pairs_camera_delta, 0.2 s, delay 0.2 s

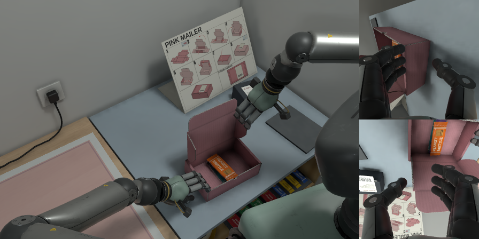R 222 -10 1123, -24 55 80, -75 42 -51, 44, tips 0 -31 145, 23 30 147, 0 30 147, -23 30 147. L 54 231 1147, 66 15 74, -57 74 36, 48, tips 0 33 145, 23 -32 146, 0 -32 146, -23 -32 146. Base. Camera 1059, 0 -67 -74

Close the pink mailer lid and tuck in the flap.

R: position x=-33 y=-4 z=-14 rotation rx=+12.7 ry=-16.9 rz=-14.0 grip=+2 thumb thumb_x=+0 thumb_y=+0 thumb_z=+0 index index_x=+0 index_y=+2 index_z=+0 middle middle_x=+0 middle_y=+0 middle_z=+0 ring ring_x=+0 ring_y=+0 ring_z=+0 | L: position x=-2 y=+16 z=+14 rotation rx=-2.2 ry=-2.6 rz=+1.5 grip=-15 thumb thumb_x=+0 thumb_y=+0 thumb_z=+0 index index_x=+0 index_y=+20 index_z=-4 middle middle_x=+0 middle_y=+15 middle_z=-2 ring ring_x=+0 ring_y=+8 ring_z=-1 | base forward=+0 left=+0 turn_left=+0.0
